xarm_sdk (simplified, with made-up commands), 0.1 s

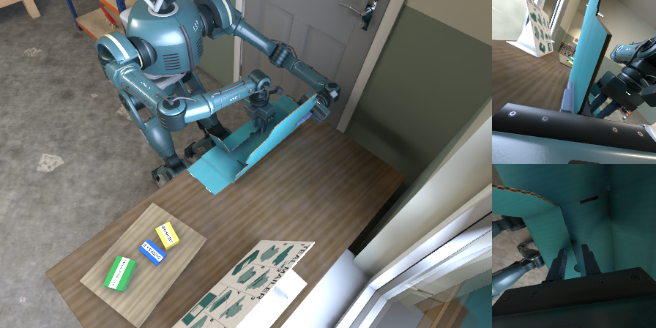R 459 59 34, 12 1 -99, 99 -2 12, 30. L 572 123 109, 1 -100 -1, -97 -2 26, 3. Base. Camera 966 -598 986, -37 43 -82, 71 70 5
right.set_servo_cartesian([459.0, 59.4, 33.9, 173.4, -0.8, 89.2])
right.set_gripper_position(228)
left.set_servo_cartesian([572.0, 122.9, 109.3, 91.7, -75.2, -0.9])
left.set_gripper_position(20)
base.move(0.0, 0.0, 0.0)

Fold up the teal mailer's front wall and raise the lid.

right.set_servo_cartesian([457.3, 58.9, 24.5, 173.6, -0.5, 89.2])
right.set_gripper_position(235)
left.set_servo_cartesian([553.0, 122.6, 108.4, 99.4, -83.2, -9.0])
left.set_gripper_position(0)
base.move(0.0, -0.1, 0.0)
